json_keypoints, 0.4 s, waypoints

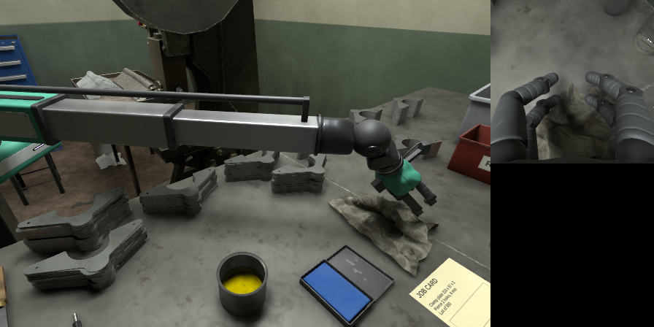R 1224 37 803, 62 26 -74, 39 -92 0, 36, tips 18 -26 146, 18 26 147, -18 26 146, -18 -26 146. Camera 899 -538 1220, -12 85 -52, 99 14 -1
{"arm": {"points": [1149.9, 5.0, 892.1, 1213.2, 62.7, 803.5, 1235.2, 10.8, 803.3], "thumb": [18.4, -26.3, 146.2], "index": [18.4, 26.1, 146.6], "middle": [-18.4, 26.3, 146.3], "ring": [-18.4, -26.0, 146.5]}}

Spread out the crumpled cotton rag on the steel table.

{"arm": {"points": [1159.9, 10.8, 882.5, 1213.4, 64.3, 785.2, 1235.3, 12.4, 785.0], "thumb": [18.4, -26.2, 146.2], "index": [18.4, 26.6, 146.6], "middle": [-18.4, 26.1, 146.3], "ring": [-18.4, -25.8, 146.5]}}
